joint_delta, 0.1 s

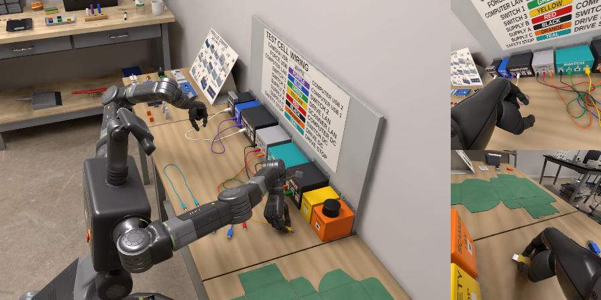R joints 101 -8 -115 38 -93 115 6, 603 -111 14, 31 -33 -89, -72 -70 0, 2, tips 16 34 124, 16 57 125, 6 44 71, -10 40 63, -21 39 57. L joints 137 76 -90 127 85 -95 82, 420 317 240, 13 -22 -97, -87 -50 0, 12, tips 14 -28 124, 15 -66 126, 7 -43 74, -10 -40 66, -21 -39 59. Torso joints 186. Base. Camera 5 -1066 1183, 28 75 -59, 94 -35 0

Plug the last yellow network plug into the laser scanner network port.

R507503502506502505500498t504535482i507466480m500500498r500500497l501501498 L500500500500500500500499t500500500i500500499m500500500r500500500l500500500 B500500500
